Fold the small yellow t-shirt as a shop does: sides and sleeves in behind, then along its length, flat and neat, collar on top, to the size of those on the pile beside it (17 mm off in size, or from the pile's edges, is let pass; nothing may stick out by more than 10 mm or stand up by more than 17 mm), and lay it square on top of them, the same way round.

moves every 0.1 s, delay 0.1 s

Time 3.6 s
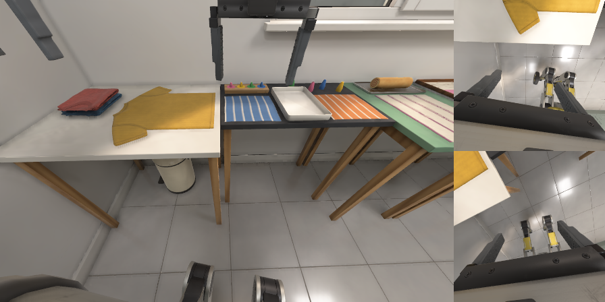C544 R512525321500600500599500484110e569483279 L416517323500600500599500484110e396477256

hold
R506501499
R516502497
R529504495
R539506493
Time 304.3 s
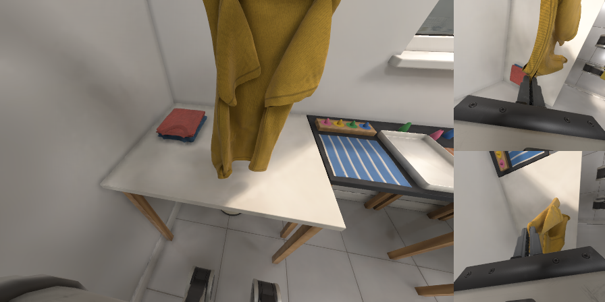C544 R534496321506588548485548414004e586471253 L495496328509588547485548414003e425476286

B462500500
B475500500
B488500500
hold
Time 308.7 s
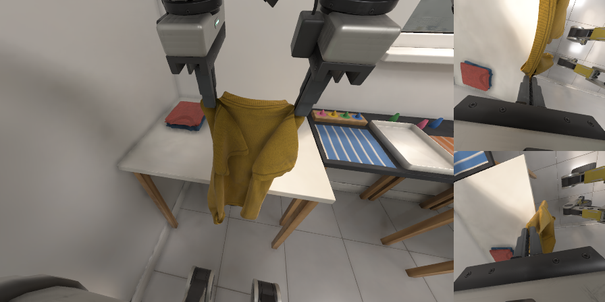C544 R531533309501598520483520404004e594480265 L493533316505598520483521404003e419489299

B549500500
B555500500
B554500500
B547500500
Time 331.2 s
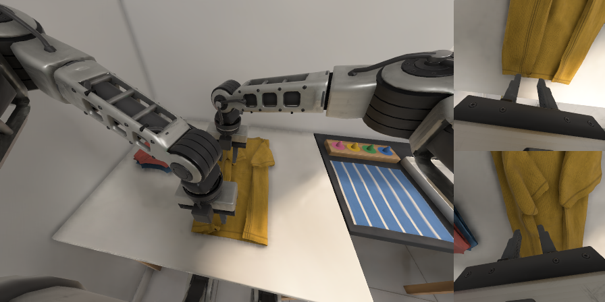C544 R500594335500600500598500482034e560522298 L493594288508600499598492482034e426511311

R501506500 L501506501
R501508499 L501508500500500502500
R501509499500500501500e501501500 L501509500501500502500e510501503
R502510499 L501510500501500502500e511501503
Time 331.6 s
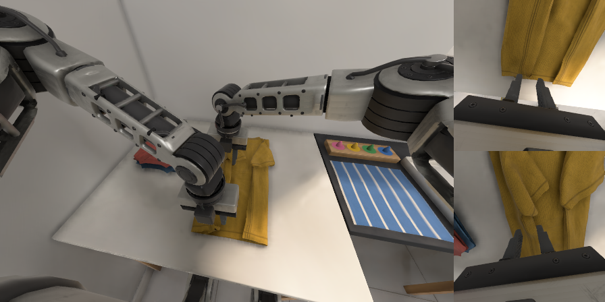C544 R501598335500600500598500482030e560523298 L493598288506600499598494482030e429513312

R502510499 L501511501500500502500
R501512499500500501500 L501511501500500503500
R501512499 L501511500501501503500
R502511499501500501500 L502511500501500502500
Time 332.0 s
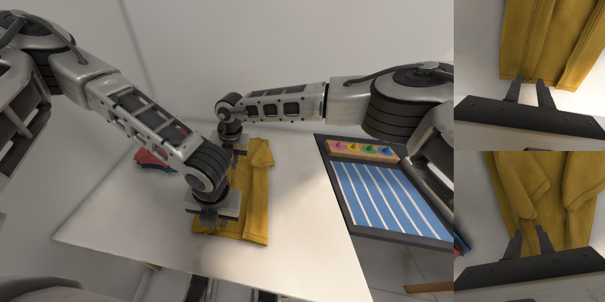C544 R502603335498600500598502482030e560525298 L494602288502600500598498482030e434515314

R501511498 L501511500500500502500
R501511498 L501511500500500502500
R501510499 L501510501501500502500
R501508500500500501500 L501508501501500502500
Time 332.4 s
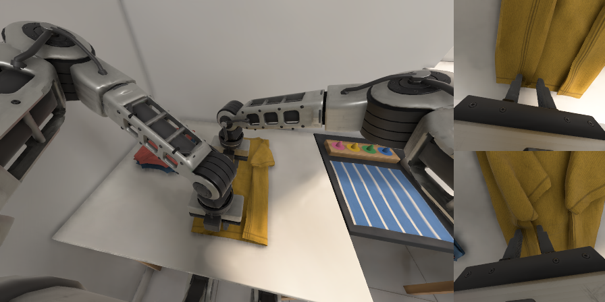C544 R502607334498600501598502482030e561527298 L494607288499600500598501482030e438518315

R501506500 L501506500
L501504500500500501500
R500501500
hold
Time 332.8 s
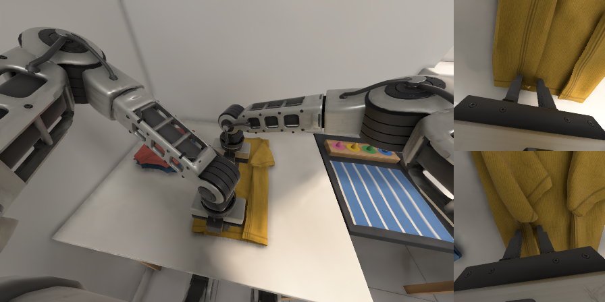C544 R502609334497600501598503482030e562528298 L495609288497600501598503482030e440519315

R500501500
hold
hold
hold
R500501499
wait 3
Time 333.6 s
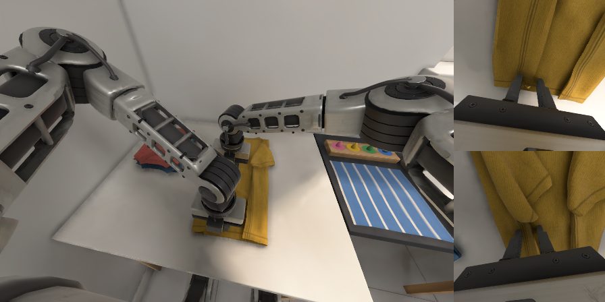C544 R502609334497600501598503482030e562528298 L495609288497600501598503482030e440519315

R498500500500500501490 L497500500500500501490
R495500501500500502500 L495500501
R496501501500500501497 L496501501500500501497
hold
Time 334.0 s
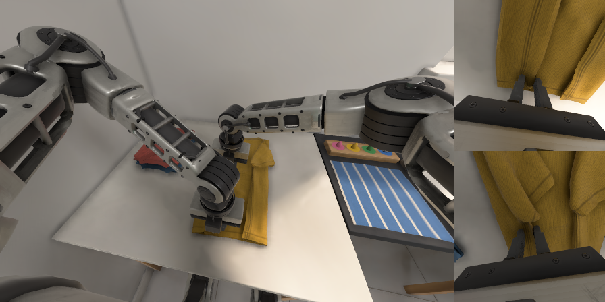C544 R501609334495600501598505482017e561529298 L493609288495600501598505482018e439518315

hold
hold
R498500500500500500491 L498500501500500500492
R497500500 L497500501
R498501501500500500505
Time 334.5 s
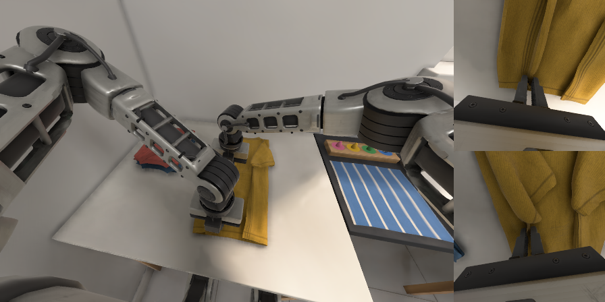C544 R500609334495600501598505482007e561529298 L493609289495600501598505482009e438518315

L499501500500500500503
hold
hold
hold
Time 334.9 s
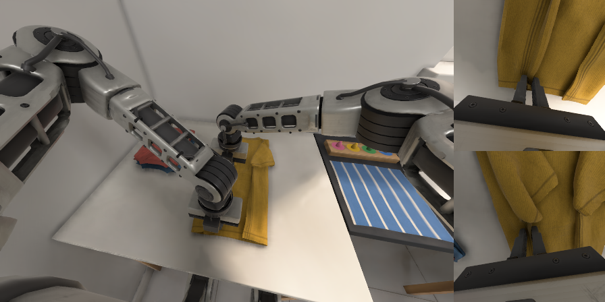C544 R500609334495600501598505482012e561529298 L492609289495600501598505482012e438518315

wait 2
R498500500500500500494 L499501501500500500494
R497500500500500500494 L497501501500500500494
hold
R499501500500500500495
hold
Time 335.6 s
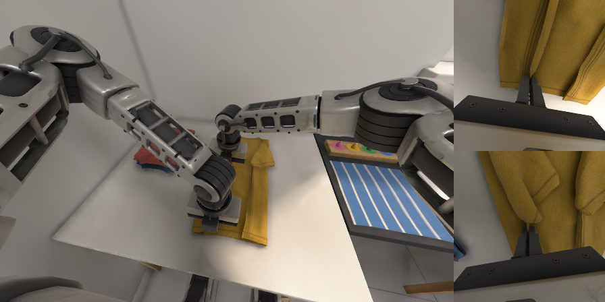C544 R499609334495600501598505482002e560529298 L492609289495600501598505482004e438518315

hold
R501498500500500501500 L500499500
R502496500 L501496500500500501500
R502494500501500502500 L502494499500500502500
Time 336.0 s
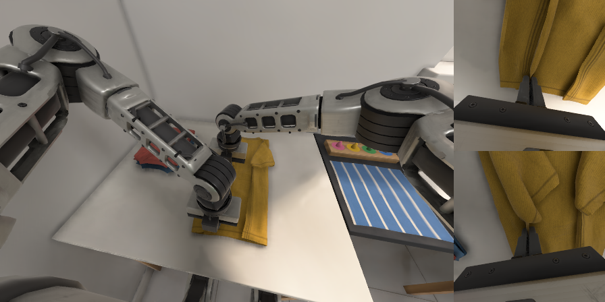C544 R500608334494600501598506482002e561529298 L492608289495600501598505482004e438518315

R502493500 L503493499501500502500
R503492500500500502500 L504492499501500502500
R503493499500500502500 L503492500500500502500
R503493500 L502493500500500502500
